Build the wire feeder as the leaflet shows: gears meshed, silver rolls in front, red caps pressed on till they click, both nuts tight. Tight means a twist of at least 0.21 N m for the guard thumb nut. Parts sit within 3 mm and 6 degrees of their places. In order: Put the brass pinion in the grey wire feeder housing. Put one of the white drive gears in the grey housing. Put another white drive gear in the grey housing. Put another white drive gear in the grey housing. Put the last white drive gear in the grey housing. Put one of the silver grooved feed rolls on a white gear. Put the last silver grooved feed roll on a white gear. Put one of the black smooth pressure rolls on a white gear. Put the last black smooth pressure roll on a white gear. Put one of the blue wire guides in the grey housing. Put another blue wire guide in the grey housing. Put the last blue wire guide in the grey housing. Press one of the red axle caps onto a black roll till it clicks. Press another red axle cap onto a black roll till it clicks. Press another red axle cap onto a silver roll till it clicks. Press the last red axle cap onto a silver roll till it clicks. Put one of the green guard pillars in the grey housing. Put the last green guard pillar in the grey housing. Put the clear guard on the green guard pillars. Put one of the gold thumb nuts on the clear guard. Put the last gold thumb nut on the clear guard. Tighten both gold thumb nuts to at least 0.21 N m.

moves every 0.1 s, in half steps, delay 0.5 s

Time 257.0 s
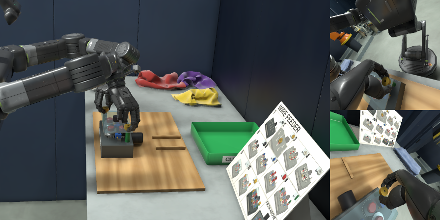C522 R479657603500600500559500419020t514529624i524564625m506564625r490543556l478541551e450594547 L455657640500600500559500581019t516471624i524437625m506436625r490457555l478458551e414618706

hold
hold
L498498498500500500500
hold
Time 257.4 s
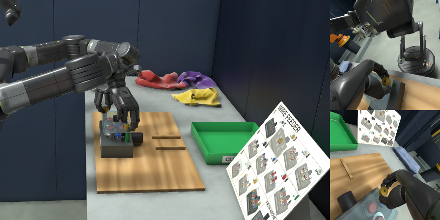C522 R479657603500600500559500419020t515529624i524564626m506564626r490543556l478541551e450594547 L455657640500600500559500580020t516471624i524437625m506436625r490457555l478458551e414618706

hold
hold
Rt501508498i499497499m500496499 L501498496t498489497i499505498m500507497
R499498496t500501500i500499500m500499500 L503498497502498500500t500498500i500501500m500501500
R499498496500498500500t500499500i500501500m500501500 L503498497t500501500i500499500m500499500
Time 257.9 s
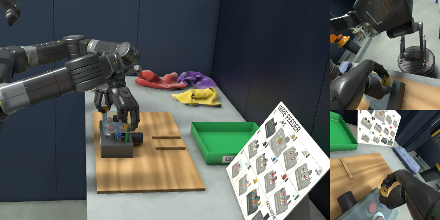C522 R479657603500600500559500420020t515529624i524564626m506564626r490543556l478541551e450594547 L455657640500600500560500580020t515471624i524437625m506436625r490457555l478458551e414618706

R499498496500492500500t500499500i500502500m500502500 L503498497500492500500t500502500i500499500m500499500
R498498498500460500500t500499500i500502500m500503500 L500500498500458500500t500502500i500498500m500498500
R498498498500426500500t500498500i500503500m500503500 L500500498500418500500t500502500i499498500m500498500e448496550
R497498497500404500500t500495500i500506500m500505500r500498502l500499502 L498498500500396500500t500505500i499494500m500495500r500502502l500501502
R497498497502400500500t500495500r500498504l500499503e493496410 L496496499500392500500t500504500i499494499m500494500r500501503l500501503
R498498498502400500500t500497500i500503500r500498507l501498506 L500496498500392498500i499496499r500502507l501502506
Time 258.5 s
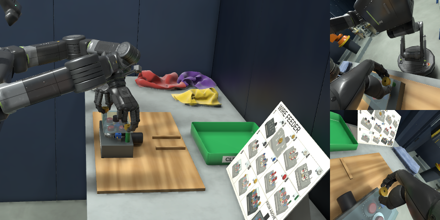C522 R479657603500600500560500420023t515527625i524565626m506565626r490543556l478541551e450594547 L455657640500600500559500581023t516473625i524435626m506434626r490457555l478458551e414618706

R500498498502404500500t500500499l501500504 L501498496500396498500i500499500m500498500l500500504e444460533
R498498498502410498500t500501500l501500502 L499498496498402500500i500501500r500501503l500500502
R498498498502416498500r500500502l500500502e487526426 L497496497498408500500m500501500r500500502l500500502
R498498498502418500500m500500499r500500502 L497496497498412500500r500500502
